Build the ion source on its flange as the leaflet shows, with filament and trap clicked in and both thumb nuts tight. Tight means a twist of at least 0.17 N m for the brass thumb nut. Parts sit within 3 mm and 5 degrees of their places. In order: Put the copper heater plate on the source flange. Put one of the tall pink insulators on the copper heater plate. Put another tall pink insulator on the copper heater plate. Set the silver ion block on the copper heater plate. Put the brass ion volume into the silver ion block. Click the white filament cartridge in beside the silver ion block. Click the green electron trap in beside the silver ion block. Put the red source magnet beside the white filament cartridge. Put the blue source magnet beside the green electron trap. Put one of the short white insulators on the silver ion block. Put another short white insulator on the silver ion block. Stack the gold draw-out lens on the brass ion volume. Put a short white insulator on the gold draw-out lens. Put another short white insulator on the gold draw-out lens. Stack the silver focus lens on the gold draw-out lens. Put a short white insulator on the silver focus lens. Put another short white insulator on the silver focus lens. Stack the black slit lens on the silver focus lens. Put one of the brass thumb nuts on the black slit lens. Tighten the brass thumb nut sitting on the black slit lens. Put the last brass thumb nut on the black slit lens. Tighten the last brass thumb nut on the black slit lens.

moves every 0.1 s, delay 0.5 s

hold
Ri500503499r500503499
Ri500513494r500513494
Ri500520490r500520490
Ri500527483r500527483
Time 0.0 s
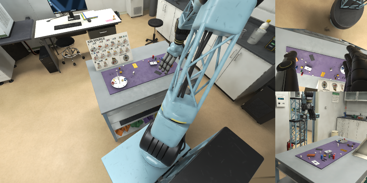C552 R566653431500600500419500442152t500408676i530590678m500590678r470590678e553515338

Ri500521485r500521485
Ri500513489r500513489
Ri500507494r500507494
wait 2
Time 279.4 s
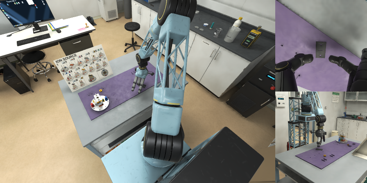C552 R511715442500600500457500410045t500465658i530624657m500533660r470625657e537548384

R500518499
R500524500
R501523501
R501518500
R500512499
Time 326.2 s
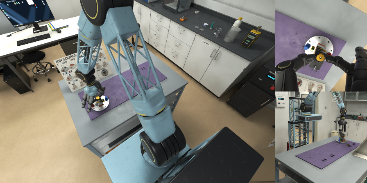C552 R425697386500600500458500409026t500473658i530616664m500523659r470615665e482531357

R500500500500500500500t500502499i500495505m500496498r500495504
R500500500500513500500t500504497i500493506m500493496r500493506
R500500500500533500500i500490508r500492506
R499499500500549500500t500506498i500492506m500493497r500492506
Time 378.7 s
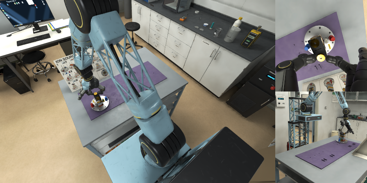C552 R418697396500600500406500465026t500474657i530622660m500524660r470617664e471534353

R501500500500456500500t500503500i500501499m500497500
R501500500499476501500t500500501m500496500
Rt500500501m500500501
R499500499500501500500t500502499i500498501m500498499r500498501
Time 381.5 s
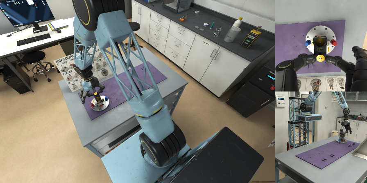C552 R418697396500600500422500437025t500474658i530604671m500522659r470604672e475535357

R500500499500486501500t500501500m500499500r500507494
R500500499500499500500t500503499i500499501m500496498r500499501
R500500500500507500500t500499500i500500499m500499500r500501499
R500500500500526500500t500502499i500499501m500496499r500499501
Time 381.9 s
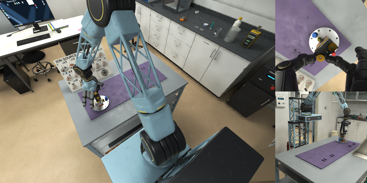C552 R418697396500600500488500401025t500474657i530617663m500523660r470617663e483537364

R500500500500545500500t500504498i500497503m500493497r500493505
R499500501500555500500t500506498i500494505m500491496
R499500501500557500500i500491507r500492506
R500499501500557500500t500506498i500492506m500492497r500492505
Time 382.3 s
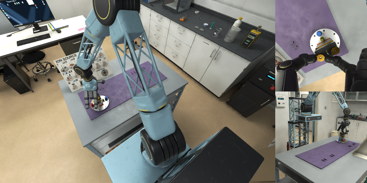C552 R418697395500600500498500400020t500476658i530623659m500520659r470623658e484537365

R500500501500558500500i500493505m500491497r500492505
R500500501500558499500i500493505r500492505
R501500501500559499500t500505498i500493504m500492497r500494504
R501500501500559500500t500504498m500493497r500494504e476498477
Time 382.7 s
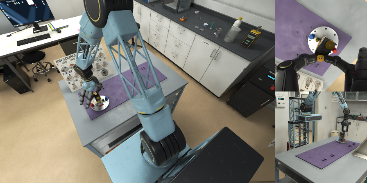C552 R418697396500600500434500425018t500477657i530616664m500518659r470616663e477535359

R501500501501556500500t500503499i500499501m500495498
R501500501501537500500t500501499i500503499m500498499r500501500
R501500501500516499500t500499500m500499500r500504498
Rm500501500
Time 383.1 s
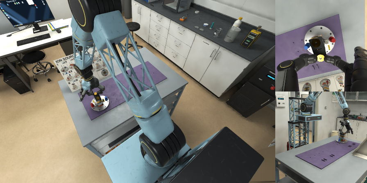C552 R418697396500600499400500497018t500477657i530607671m500518660r470607669e469534351

Rt500499500
Rt500499500m500501500
Rt500497500i500502499m500502500
Rt500496500m500503499
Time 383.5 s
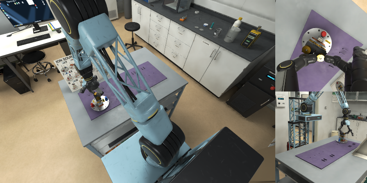C552 R419697396500600500413500550020t500476658i530608671m500519660r470606670e462534345

Rt500498500
R500500499500489500500i500506496m500502500r500506496
R500500499500468501500t500501500i500511492r500511492
R499500499500450501500i500512491r500513491
R499500500500442500500i500510492r500510493
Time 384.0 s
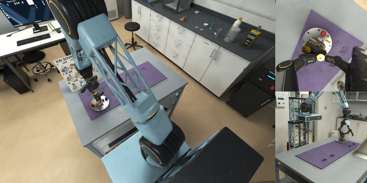C552 R419697397500600500413500550023t500474658i530607671m500521660r470607670e462534345

R499500499500441500500r500507495
R499500499500441500500i500505496
R501500500500442500500
R501500500499443500500r500501499
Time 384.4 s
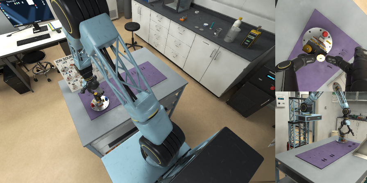C552 R419697396500600500403500524027t500473657i530615665m500523660r470615664e466533349

R500500499499444500500i500502498
R500500499500444500500
R501500499500451501500t500502500m500498500
R500500500500470501500m500499500
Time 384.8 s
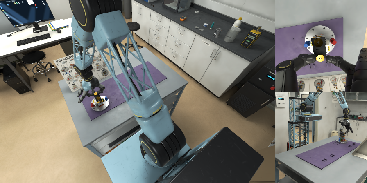C552 R418697396500600500417500444026t500474657i530623659m500523660r470623658e474534357

R500500500499488500500i500502498m500497499r500501499
R499500499500499500500t500504499i500499501m500494498r500498502
R500500500500509500500t500506498i500495504m500491496r500493505
R500500500500528500500i500492506r500491507
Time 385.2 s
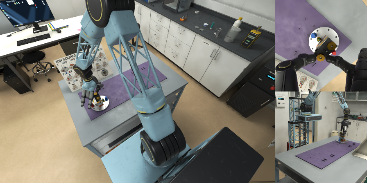C552 R418697395500600500482500402026t500474657i530622659m500523660r470623659e483537364

R500500500500546500500t500506498i500491507m500493497r500492506
R500500500500555500500i500492506m500492497r500496503
R500500500500557500500i500492505r500499501
R501500501500558500500i500496502
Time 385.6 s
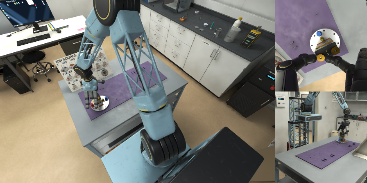C552 R418697395500600500499500400021t500476657i530621661m500520659r470621660e484537365

R501500500500559499500t500506497i500497502r500499500
R500500500500559499500i500494503
R500500500500559500500t500506498m500492497r500499501e476498477
R501500500501559500500i500496502r500495503
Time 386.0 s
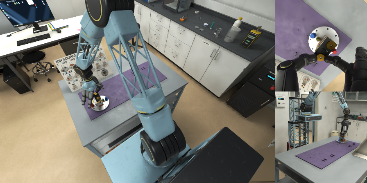C552 R418697396500600500441500419018t500477657i530611669m500519659r470608670e477535359

R500500500501555500500t500504499i500499501m500494498r500495503
R500500500500535500500t500501499i500501500m500498499r500499500
R500501500500514500500t500499500i500501499m500500499r500503498
R500501500t500499500i500501499m500501500
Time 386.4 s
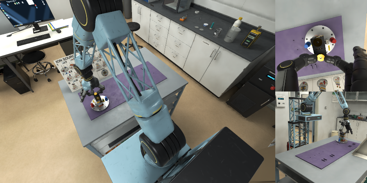C552 R418697396500600499401500489018t500477657i530603673m500519659r470607670e468534351

Rt500499500m500501500
Rt500498500m500501500r500501499
R501500501t500497500m500503500
Rt500497500
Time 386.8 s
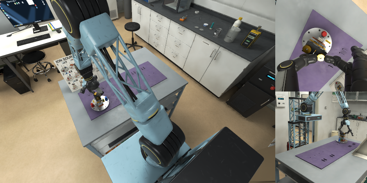C552 R419697396499600500413500550018t500477657i530602674m500519659r470604672e463533345

Rt500498500i500502499r500502499
R500500500500496500500i500512493m500502500r500509494
R500500500500477500500i500516489m500502501r500513491
R499500500500456500500t500500501i500513491r500513490
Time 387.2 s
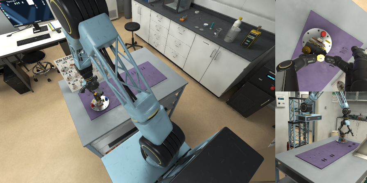C552 R419697396500600500413500550022t500475657i530603673m500521659r470606671e463534345

R500500500500444500500i500505496r500509493
R500500499500441500500i500505496
R500500498500441500500i500505496r500503497
R499500499499441500500i500505496
